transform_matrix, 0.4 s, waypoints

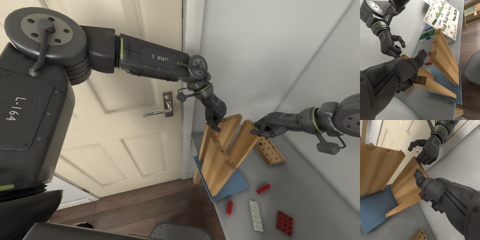R 409 -232 1052, 5 2 -100, 64 76 5, 0, tips 62 72 57, 17 35 53, 4 46 66, -8 32 49, -17 32 46. L 449 -69 1046, 0 0 -100, 38 93 0, 0, tips 61 -72 58, 18 -37 52, 2 -32 50, -8 -31 49, -18 -31 46. Base. Camera 130 6 1399, 68 9 -73, 12 -99 0
right matrix: -0.764 0.644 0.047 0.409 0.645 0.764 0.023 -0.232 -0.021 0.048 -0.999 1.052; gripper: 0.000; thumb: 0.062 0.072 0.057; index: 0.017 0.035 0.053; middle: 0.004 0.046 0.066; ring: -0.008 0.032 0.049; little: -0.017 0.032 0.046
left matrix: -0.926 0.379 0.001 0.449 0.379 0.926 0.002 -0.069 0.000 0.003 -1.000 1.046; gripper: 0.000; thumb: 0.061 -0.072 0.058; index: 0.018 -0.037 0.052; middle: 0.002 -0.032 0.050; ring: -0.008 -0.031 0.049; little: -0.018 -0.031 0.046
base: 0.000 0.000 0.000

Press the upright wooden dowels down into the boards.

right matrix: -0.765 0.643 0.039 0.409 0.644 0.765 0.018 -0.230 -0.019 0.039 -0.999 1.073; thumb: 0.061 0.072 0.058; index: 0.017 0.035 0.054; middle: 0.004 0.049 0.069; ring: -0.009 0.032 0.049
left matrix: -0.925 0.379 0.000 0.450 0.379 0.925 0.004 -0.066 0.002 0.004 -1.000 1.069; thumb: 0.062 -0.072 0.058; index: 0.016 -0.035 0.056; middle: 0.006 -0.036 0.054
base: 0.000 0.000 0.001
